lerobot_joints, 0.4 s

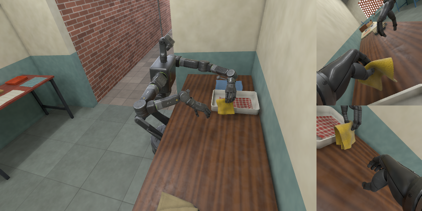R joints 129 100 -120 128 69 -55 30, 405 -386 153, 14 5 -99, 99 9 14, 53, tips 15 13 124, 21 81 126, 4 81 125, -13 81 121, -28 83 109. L joints 89 -9 -78 33 127 -60 -64, 570 -198 162, -4 -36 -93, 2 93 -36, 5, tips 19 -39 124, 21 -60 125, 4 -58 125, -12 -54 121, -27 -56 109. Torso joints 252. Base. Camera 502 -1388 986, -33 75 -58, 94 31 -13
{"right_j1.pos": 129.1, "right_j2.pos": 99.9, "right_j3.pos": -120.4, "right_j4.pos": 128.2, "right_j5.pos": 69.0, "right_j6.pos": -55.2, "right_j7.pos": 30.2, "right_grip.pos": 55, "right_thumb_x.pos": 14.6, "right_thumb_y.pos": 12.8, "right_thumb_z.pos": 124.2, "right_index_x.pos": 21.2, "right_index_y.pos": 80.8, "right_index_z.pos": 125.7, "right_middle_x.pos": 3.8, "right_middle_y.pos": 80.5, "right_middle_z.pos": 125.2, "right_ring_x.pos": -12.9, "right_ring_y.pos": 80.7, "right_ring_z.pos": 121.2, "right_little_x.pos": -27.5, "right_little_y.pos": 83.2, "right_little_z.pos": 109.4, "left_j1.pos": 88.5, "left_j2.pos": -8.7, "left_j3.pos": -77.9, "left_j4.pos": 32.8, "left_j5.pos": 126.9, "left_j6.pos": -60.0, "left_j7.pos": -63.7, "left_grip.pos": 5, "left_thumb_x.pos": 18.7, "left_thumb_y.pos": -39.1, "left_thumb_z.pos": 123.7, "left_index_x.pos": 20.5, "left_index_y.pos": -60.3, "left_index_z.pos": 125.1, "left_middle_x.pos": 4.4, "left_middle_y.pos": -58.5, "left_middle_z.pos": 125.0, "left_ring_x.pos": -12.4, "left_ring_y.pos": -54.2, "left_ring_z.pos": 121.5, "left_little_x.pos": -27.0, "left_little_y.pos": -55.7, "left_little_z.pos": 109.4, "t1.pos": 252.1, "forward.pos": 0.0, "left.pos": 0.0, "turn_left.pos": 0.0}

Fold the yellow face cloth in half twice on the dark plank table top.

{"right_j1.pos": 129.1, "right_j2.pos": 100.0, "right_j3.pos": -120.4, "right_j4.pos": 128.2, "right_j5.pos": 69.1, "right_j6.pos": -55.2, "right_j7.pos": 30.2, "right_grip.pos": 55, "right_thumb_x.pos": 14.6, "right_thumb_y.pos": 12.6, "right_thumb_z.pos": 124.2, "right_index_x.pos": 21.2, "right_index_y.pos": 81.0, "right_index_z.pos": 125.7, "right_middle_x.pos": 3.8, "right_middle_y.pos": 79.8, "right_middle_z.pos": 125.2, "right_ring_x.pos": -12.8, "right_ring_y.pos": 80.1, "right_ring_z.pos": 121.2, "right_little_x.pos": -27.5, "right_little_y.pos": 83.1, "right_little_z.pos": 108.7, "left_j1.pos": 82.9, "left_j2.pos": 0.3, "left_j3.pos": -74.8, "left_j4.pos": 43.2, "left_j5.pos": 127.0, "left_j6.pos": -57.9, "left_j7.pos": -66.7, "left_grip.pos": 0, "left_thumb_x.pos": 16.6, "left_thumb_y.pos": -53.2, "left_thumb_z.pos": 118.4, "left_index_x.pos": 20.9, "left_index_y.pos": -51.6, "left_index_z.pos": 122.2, "left_middle_x.pos": 4.7, "left_middle_y.pos": -53.9, "left_middle_z.pos": 123.1, "left_ring_x.pos": -12.4, "left_ring_y.pos": -54.8, "left_ring_z.pos": 121.4, "left_little_x.pos": -27.1, "left_little_y.pos": -55.7, "left_little_z.pos": 109.5, "t1.pos": 252.1, "forward.pos": -0.1, "left.pos": 0.0, "turn_left.pos": 0.0}
